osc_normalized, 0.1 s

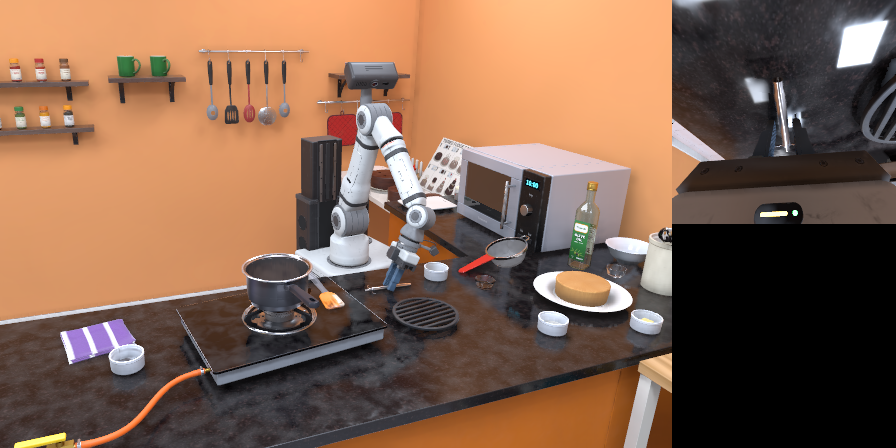R 449 -116 16, -9 -39 -91, 97 -25 1, 23. Base. Camera 1650 -1088 740, -79 51 -33, 54 84 2

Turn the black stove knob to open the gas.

[0.003, 0.028, 0.067, 0.000, 0.000, 0.000, 0.58, 0.000, 0.000, 0.000]
